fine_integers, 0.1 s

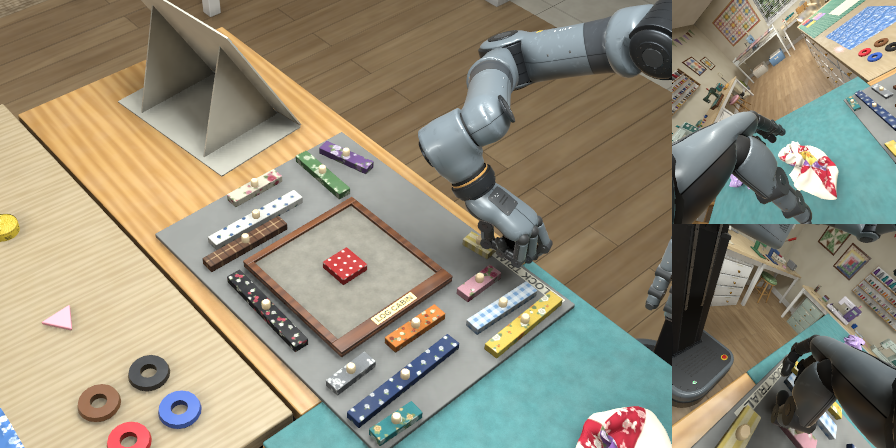R 376 -288 45, 0 7 -100, -5 100 7, 10, tips 17 27 107, 26 64 108, 6 44 74, -13 40 66. L 505 -29 287, 0 0 -100, -100 0 0, 96, tips 17 13 122, 29 -106 123, 6 -107 125, -18 -107 121. Camera 1352 81 1114, -58 -41 -70, -58 81 0
37618,-28767,4544,779,-31363,-1149,1006,1735,2723,10713,2551,6386,10833,560,4373,7390,-1313,4029,6588,50473,-2945,28716,-22213,22213,0,9600,1684,1264,12196,2906,-10598,12349,560,-10690,12459,-1799,-10703,12099

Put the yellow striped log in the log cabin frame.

37615,-28776,4565,754,-31365,-1143,1104,1738,2714,10811,2550,6571,10939,560,4375,7480,-1311,4030,6580,50460,-2927,28737,-22214,22210,-9,9600,1684,1264,12196,2906,-10598,12349,560,-10690,12459,-1799,-10703,12099
